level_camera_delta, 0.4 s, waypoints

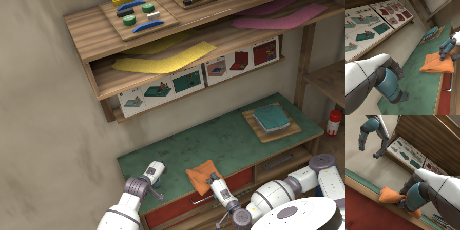R 3 1317 976, -32 51 80, -21 -86 46, 2, tips 22 43 154, 30 65 155, 5 64 156. L -223 1218 950, 2 92 38, -35 36 -87, 46, tips 21 -25 153, 30 -91 155, 6 -92 154. Base. Camera 2185, -9 66 75, 99 14 0

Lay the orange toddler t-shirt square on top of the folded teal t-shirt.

R488412539450502480498t502523492i499485494m501492496 L500500500500500500501t500500500m500501500 B500500500
